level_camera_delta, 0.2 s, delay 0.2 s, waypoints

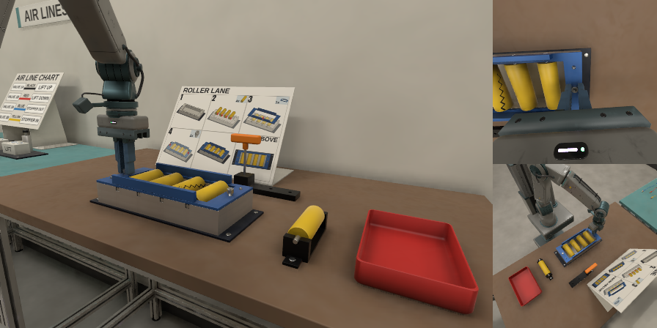R -274 170 638, 0 100 0, -91 0 42, 12. Base. Camera 239, 1 24 97, 100 -2 0

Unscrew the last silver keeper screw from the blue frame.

R501500500499550500511 B500500500
